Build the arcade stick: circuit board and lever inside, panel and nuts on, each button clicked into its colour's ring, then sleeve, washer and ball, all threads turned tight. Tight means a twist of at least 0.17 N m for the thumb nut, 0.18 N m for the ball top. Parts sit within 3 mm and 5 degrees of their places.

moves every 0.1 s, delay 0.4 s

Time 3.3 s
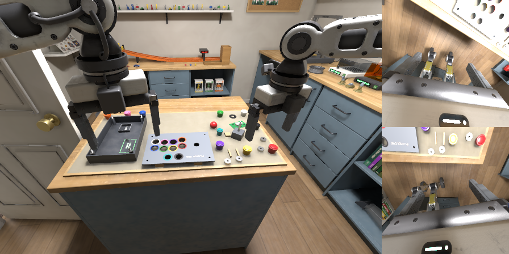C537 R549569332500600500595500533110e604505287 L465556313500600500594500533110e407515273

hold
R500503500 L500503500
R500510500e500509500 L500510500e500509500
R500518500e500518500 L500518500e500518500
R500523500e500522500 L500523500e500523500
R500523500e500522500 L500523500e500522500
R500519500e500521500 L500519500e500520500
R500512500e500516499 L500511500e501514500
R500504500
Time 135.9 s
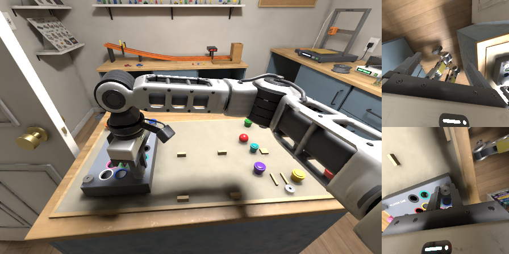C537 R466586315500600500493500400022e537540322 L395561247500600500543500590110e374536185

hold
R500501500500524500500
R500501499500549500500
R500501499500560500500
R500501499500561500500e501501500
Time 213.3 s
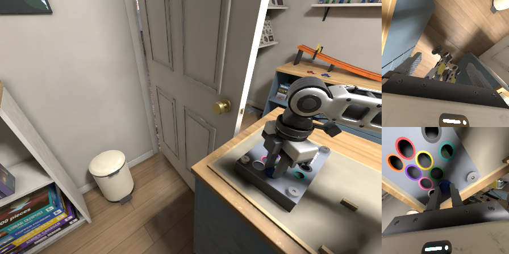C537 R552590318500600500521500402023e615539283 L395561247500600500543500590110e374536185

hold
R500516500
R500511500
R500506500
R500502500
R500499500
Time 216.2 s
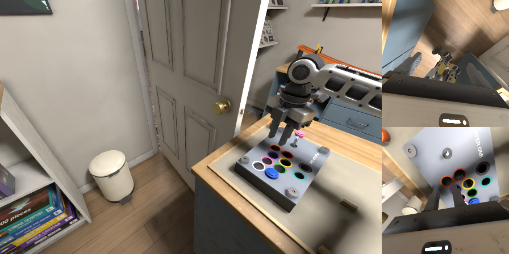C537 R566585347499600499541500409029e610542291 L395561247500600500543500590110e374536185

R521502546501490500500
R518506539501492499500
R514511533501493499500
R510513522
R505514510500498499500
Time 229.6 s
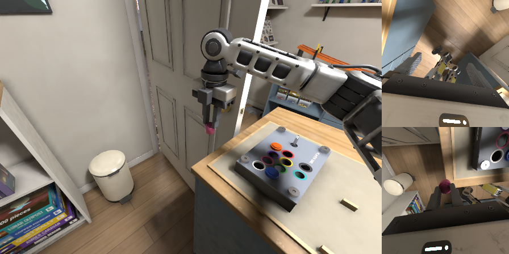C537 R511573348500600500572500430023e574536318 L395560247500600500543500590110e374536185

hold
B500500497
B500500488
B500500475
L501500501 B500500462
B500500451
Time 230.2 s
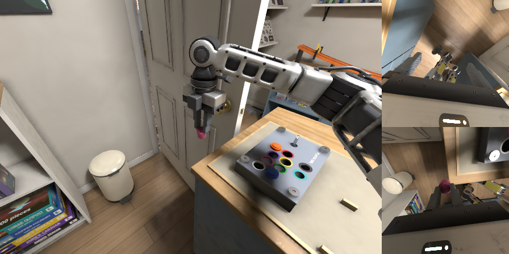C537 R506576347500600500572500430023e571537319 L395561247500600500543500590110e374536185

R501500500 B500500442
B500500434
R501500500 L500500501 B500500428
B500500425
B500500425
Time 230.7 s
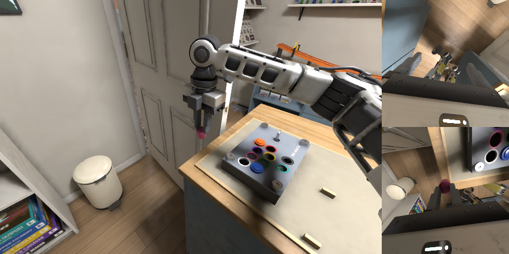C537 R506576347500600500572500430023e573537318 L395561248500600500543500590110e374536188

B500500427
B500500430
B500500436
B500500444
B500500455
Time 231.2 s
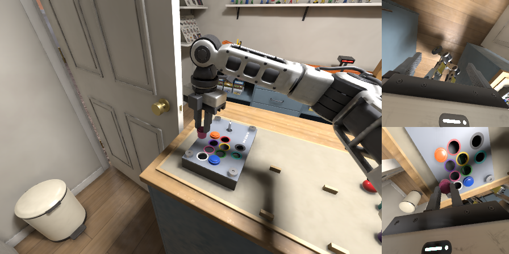C537 R507576347500600500572500430023e574537317 L395561248500600500543500590110e373535189

L500500499 B500500466
R499500500 B500500479
L499500499 B500500491
R498500500 L499500499
hold
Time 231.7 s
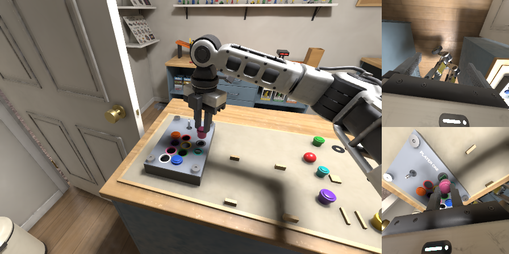C537 R507576347500600500572500430023e571537319 L395561248500600500543500590110e374535186

hold
hold
R492500498
R483500496
R471500493
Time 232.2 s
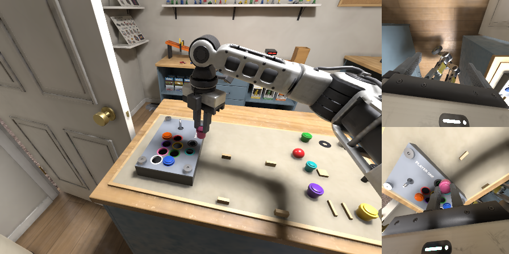C537 R506576347500600500572500430023e571537319 L395561248500600500543500590110e374536185

R462500491
R457500490
R457501490500499500500
R461504490
R468508492
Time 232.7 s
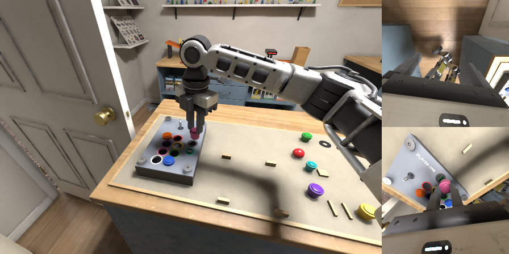C537 R499576345500600500572500430023e565537321 L395561248500600500543500590110e374536185

R481511495500500501500
R493511498e496501500
R499507500e501500500
hold
hold
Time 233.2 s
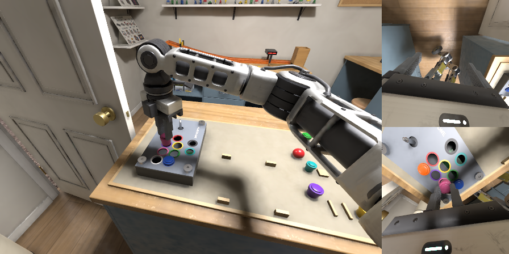C537 R478578340501600500572499431023e546537323 L395561248500600500543500590110e374536185

hold
hold
R500507500
R500513500
R500517500
R500517500
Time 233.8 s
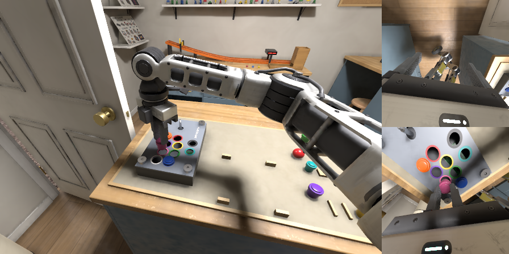C537 R476581340500600500572500431023e545538323 L395561247500600500543500590110e374536185

R500515500
R500511500
hold
R500501500
hold
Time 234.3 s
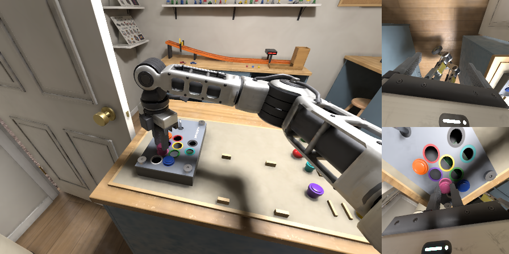C537 R476586340500600500572500431023e545541322 L395561248500600500543500590110e374536185

hold
R500506500
R500510500
R500514500
R500517500
R500518500
hold
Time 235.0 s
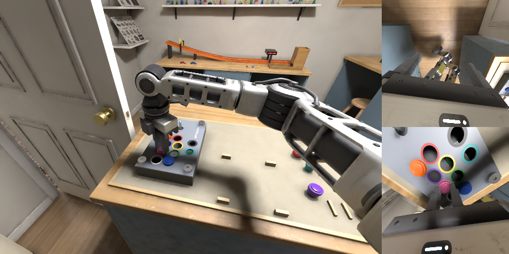C537 R476590340500600501572501431023e545543323 L395561248500600500543500590110e374536185

R500518500
R500517500
R500512500
R500507500
R500503500
R500500500
R500499500
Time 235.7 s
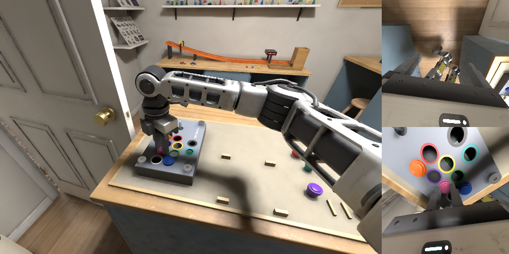C536 R476590340500600501572501431023e545543323 L395561248500600501543500590110e374536186

hold
hold
R500499500500500500510
R500499500500500500506
hold
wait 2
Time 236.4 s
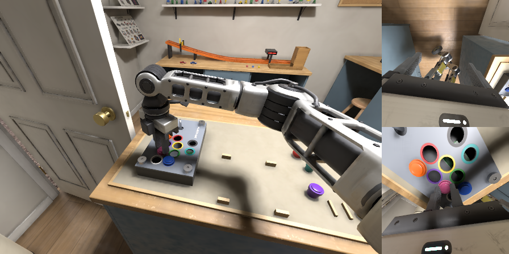C537 R476590340500600500572500431023e546543322 L395560248500600500543500590110e374536185

hold
R504491499
R512483497
R529486493e531494500
R546495488e545496498
R554500486
